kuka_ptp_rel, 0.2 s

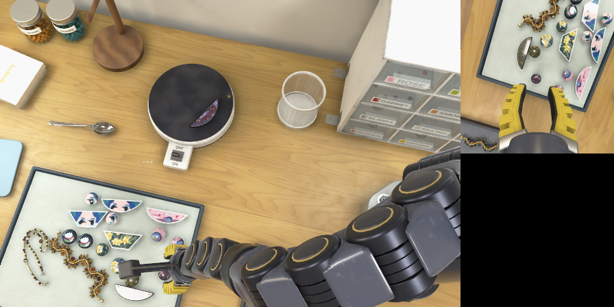R joints -64 15 -17 30 141 5 75, 156 405 68, 19 34 -92, 85 -52 -2, 37. Camera 59 346 865, 26 -16 -95, -53 -85 0

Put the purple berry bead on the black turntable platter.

GRIP(35.6)
